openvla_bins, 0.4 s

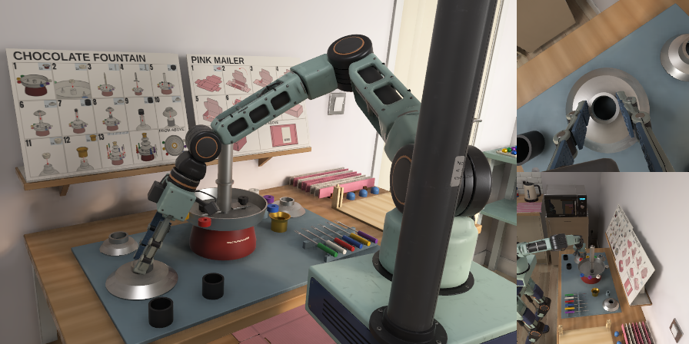R -247 183 909, -48 87 14, -27 -29 92, 45. Base. Camera 1358, 5 -95 -29

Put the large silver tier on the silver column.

129 104 120 128 129 128 65 128 128 128
